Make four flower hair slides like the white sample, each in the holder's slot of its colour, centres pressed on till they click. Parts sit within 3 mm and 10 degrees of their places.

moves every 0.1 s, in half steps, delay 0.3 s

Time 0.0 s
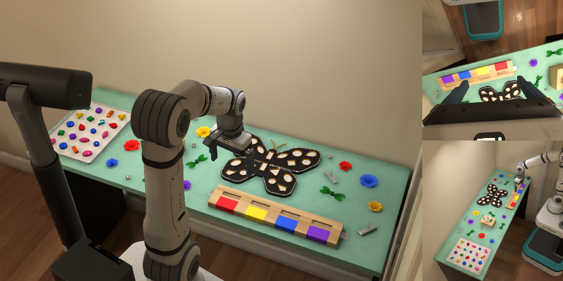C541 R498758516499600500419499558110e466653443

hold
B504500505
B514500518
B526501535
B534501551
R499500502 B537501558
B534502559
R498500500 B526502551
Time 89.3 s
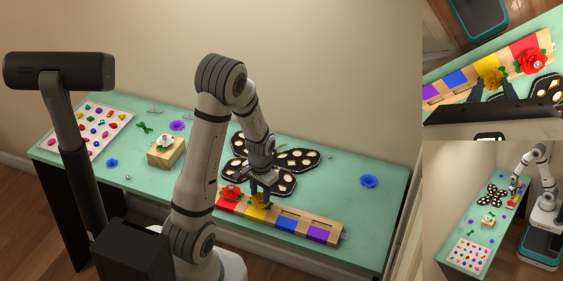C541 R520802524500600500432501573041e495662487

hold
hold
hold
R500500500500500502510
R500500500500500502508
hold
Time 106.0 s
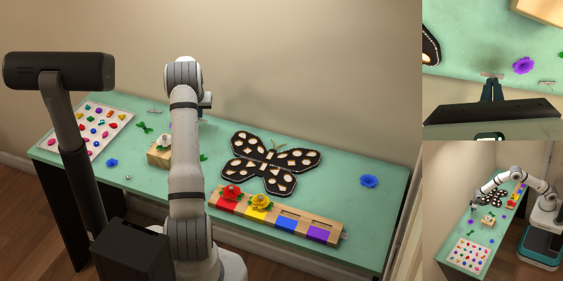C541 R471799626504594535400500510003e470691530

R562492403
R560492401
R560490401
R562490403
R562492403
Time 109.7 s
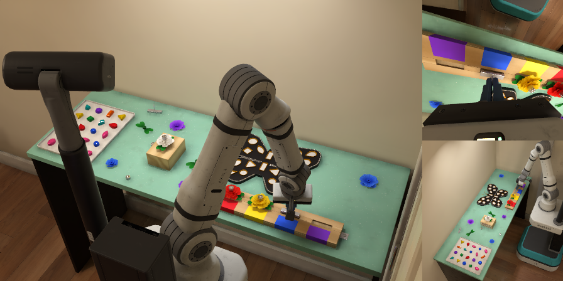C541 R543803515504594534401500510003e509663475

hold
R500502500
hold
hold
R500502500500500500511
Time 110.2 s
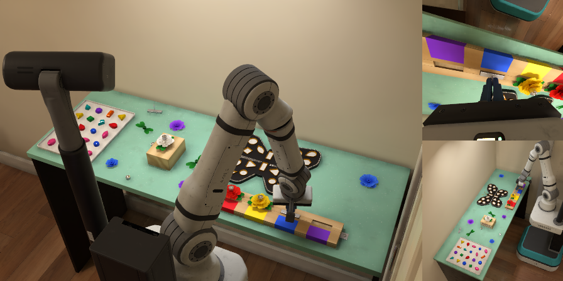C541 R543804515504594534401500511003e511664476

hold
hold
hold
hold
hold
R500482500
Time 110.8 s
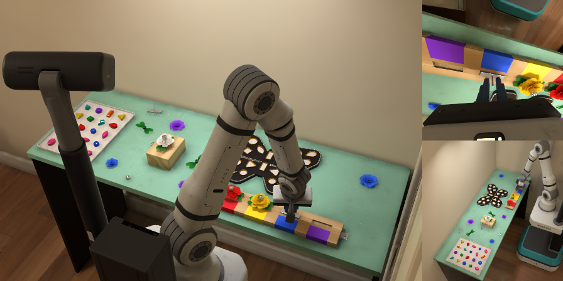C541 R543805515504594534401500511014e511664476

R496462504500502500500
R476452523496508500500
R452454543494514501500
R434472561492518501500
R427490566492520501510
R429502566492520503500
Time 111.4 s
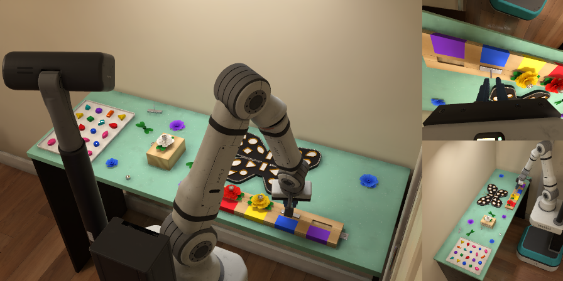C541 R541799517504594533401500513014e504661473

R434504561494520503500
R438506557494520505500
R434506559492522505500
R430506564490524505500
R423508569491526507500
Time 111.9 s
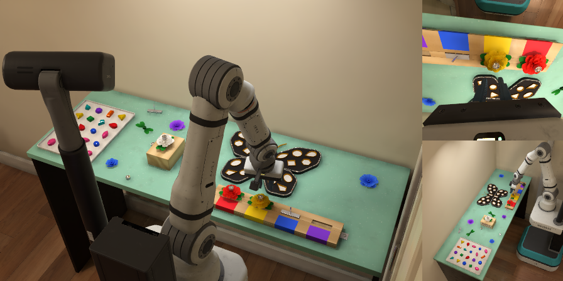C541 R523796533508597524404501529024e492659480

R419510571491526507500
R417510573491526507500
R417510573491528507500
R417510573491528509500
R417510573491528509500
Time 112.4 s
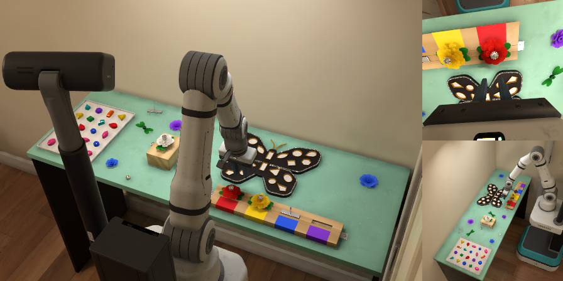C541 R506798547508599515412500547024e484662492

R417512573493524509500
R417514573495522509500
R425518566495518509500
R436522555497514506500
R460526537498510504500
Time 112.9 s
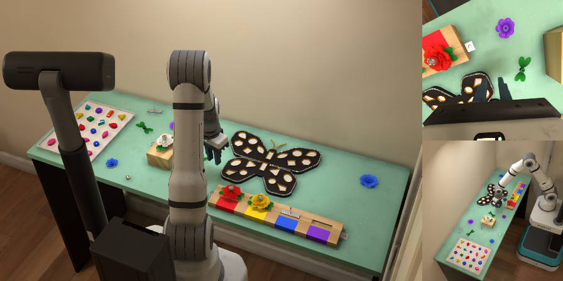C541 R482800568504600503427501568024e475670508

R480526518
R493520507
R498514500
R500506500
R502502500
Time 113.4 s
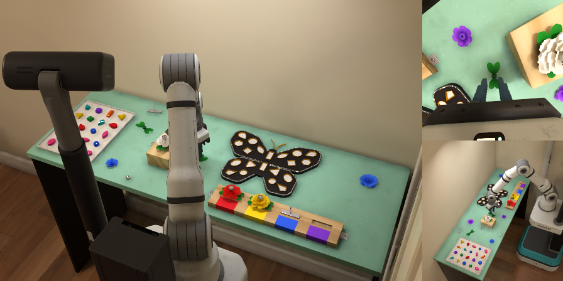C541 R467806580500600500435500576024e469679519

hold
hold
hold
R500510502500502500500
R500520504500504500500
R500524504500504500500
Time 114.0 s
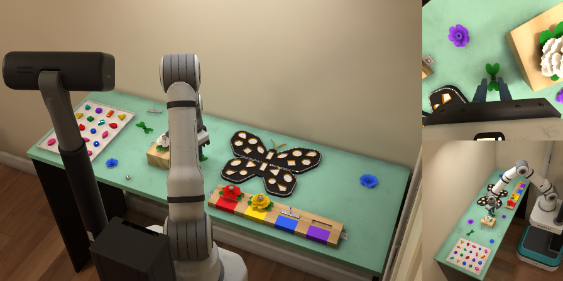C541 R467808581500600500435500576024e469680520

R500522502500504500500
R500516500
R500512500
hold
hold
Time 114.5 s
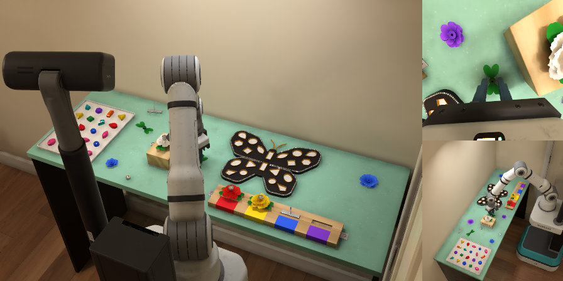C541 R467813581500600500437500578024e469683522

R500498500500500500483
hold
hold
hold
hold
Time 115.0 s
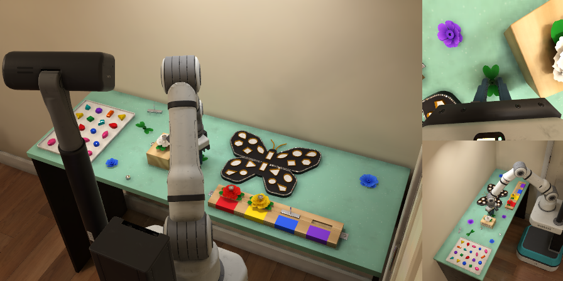C541 R467814581500600500437500578021e469683523

hold
R502482498
R507462493500504500500
R526440477500514500500
R546434457500526500500
R566444441500532500500
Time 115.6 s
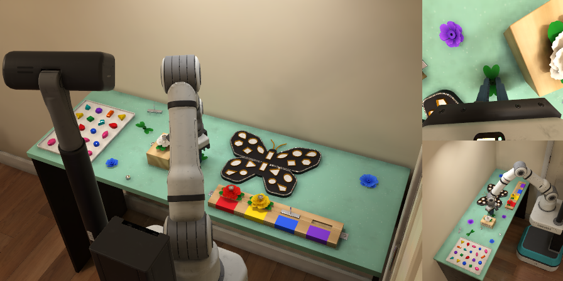C541 R468812581500600500438500578013e469683523

R579462429498534500500
R584474425498534500500
R584480423500536500500
R584482423500538500500
R584484423498538498500
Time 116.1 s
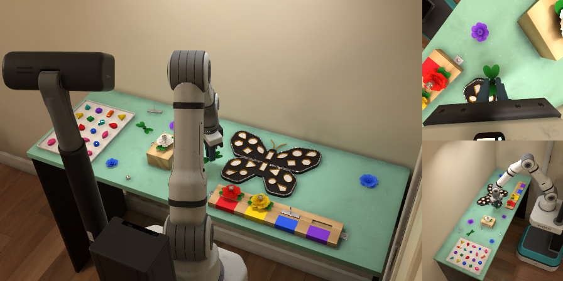C541 R483799568500600500459500591013e476671509

R586484422498536498500
R586484422500536498500
R586484422500536500500
R584484423498538500500
R584484423498538498500
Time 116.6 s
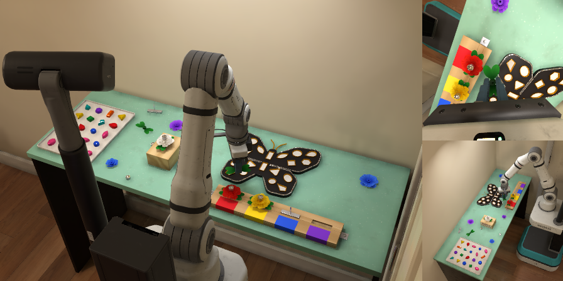C541 R505794548500600500491500600013e486664494

R586484422498536498500
R586486422498534498500
R584496424498534500500
R575514434500530498500
R560532445500524498500
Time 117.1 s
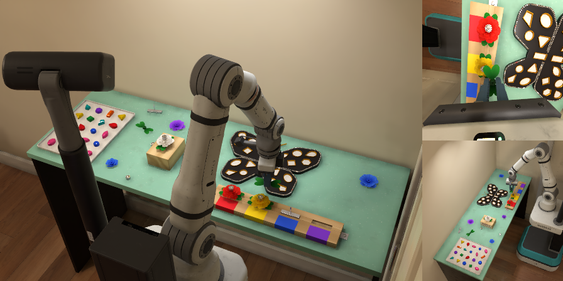C541 R528790528499600500524500597013e493660482

R535540468498516498500
R515538488
R504526500
R502514500
R500506500502500500500
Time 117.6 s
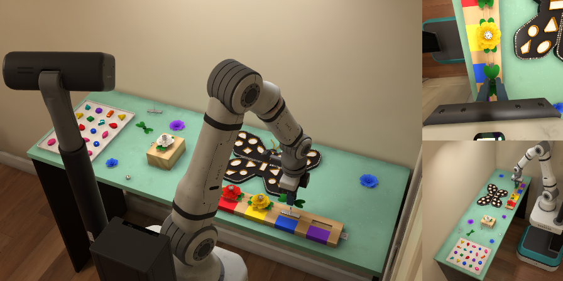C541 R543796514500600500545501590013e502661478

hold
hold
R500500500
hold
hold
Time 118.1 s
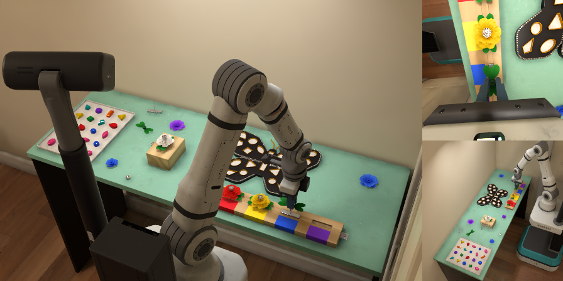C541 R543799514500600500545500589013e505663480

R498502500
R496504498
R496506498
R498506498
R500508500
R500508500
R500510500
R500510500
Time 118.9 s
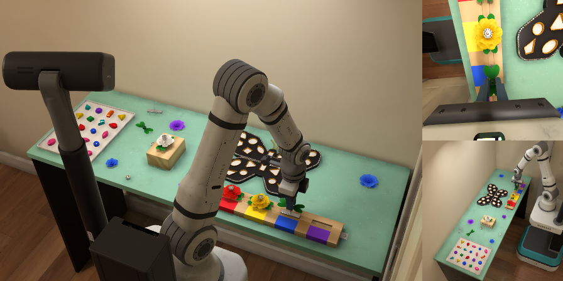C541 R542800514500600500545500590013e505663481

R500510500
R500510500
R500510498
R500510500
R500510500
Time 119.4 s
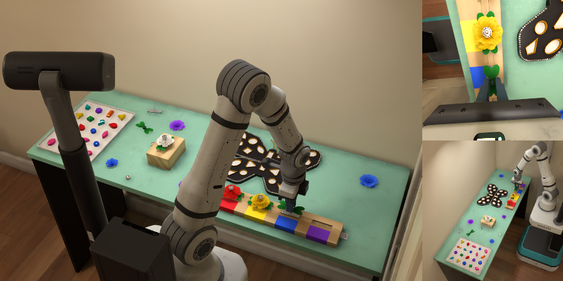C541 R543803514500600500545500589013e507665482

R500510500
R500510498
R500510500
R500510500
R500510500
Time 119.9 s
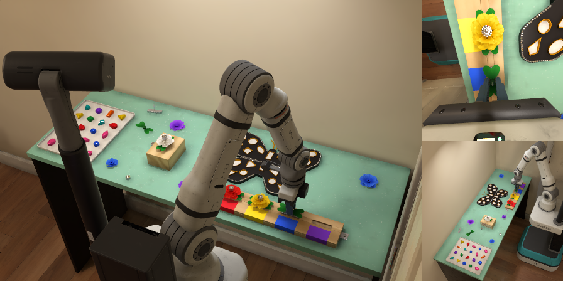C541 R543806514500600500545500589013e509666484

hold
R500502500
hold
hold
R500500500500500500510
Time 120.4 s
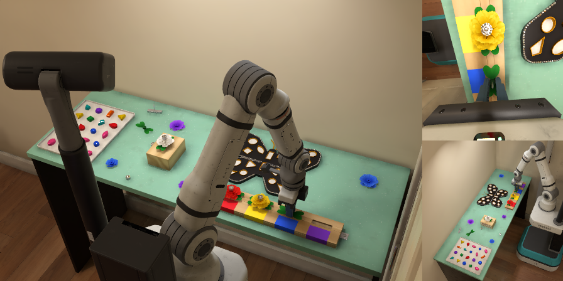C541 R543808514500600500545500589013e511667485

R500500500500500500507
hold
hold
hold
hold
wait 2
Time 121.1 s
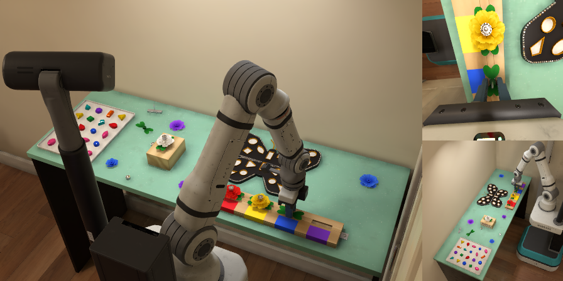C541 R543808514500600500545500589020e511667485

R500482500
R502462502500498500500
R517444508500488500500
R538442518498478500500
R562460532498468500500
R579486542500464500540
R587502545500462500540
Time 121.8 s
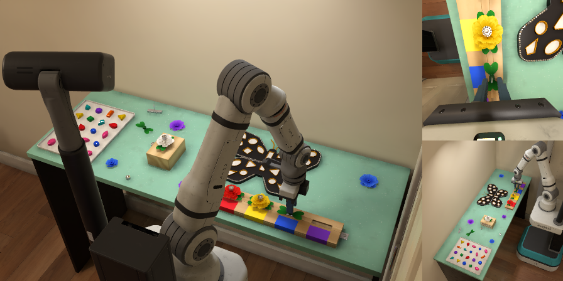C541 R543803514500600500543500590020e507664482

R589508545500462500540
R587508545500462500540
R583510543500462500532
R583510541500462500500
R583510541500462500500
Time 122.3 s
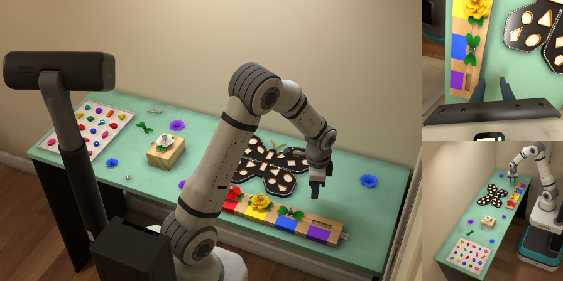C541 R561796524500600500514500599032e515670486

R583508541500462498500
R581510544500460498500
R587510545500462500500
R594514546500466500500
R587520545502468498500
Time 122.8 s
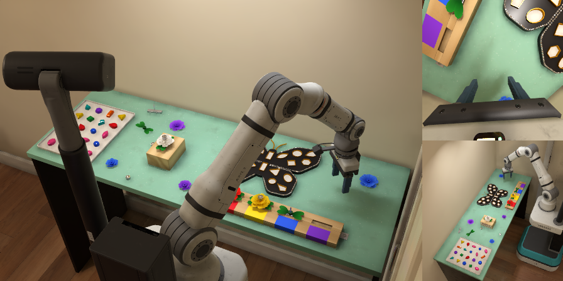C541 R585799537499600499476500597068e528682493

R573524538502472498500
R547526525500480500500
R525528511500490500500
R509522505
R502514502
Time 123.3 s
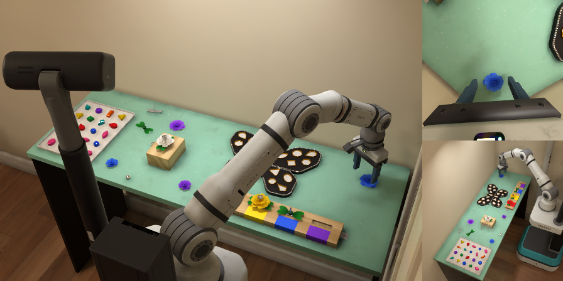C541 R607803549500600500447500585068e541701500

hold
hold
hold
hold
hold
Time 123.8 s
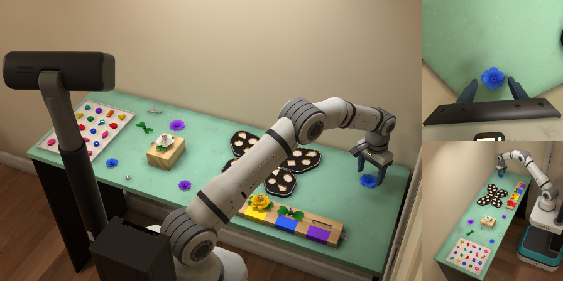C541 R611808550499600500443500582068e544707502

R500508502
R500518504
R500524504
R500524502
R500518500
R500510500
hold
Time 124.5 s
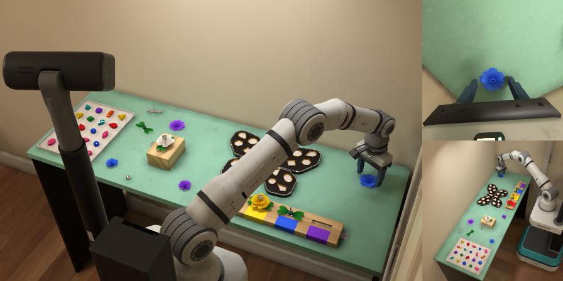C541 R611811551500600500443500582068e545709503

hold
R498500500500500500478
hold
R500500500
hold
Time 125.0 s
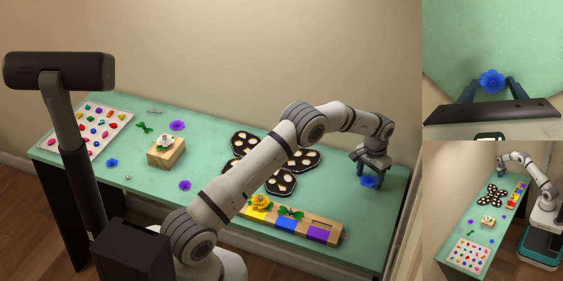C541 R611814551500600500443500582068e545711503

hold
hold
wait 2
R496484496
R487466493500498500500
R462452480500496500500
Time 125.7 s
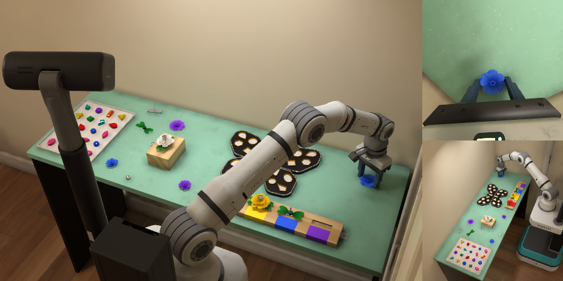C541 R611814551500600500443500582056e545711503

R432452465500494500500
R413460455500494500500
R406470450500494500500
R404478448500494502500
R402478448500494502500
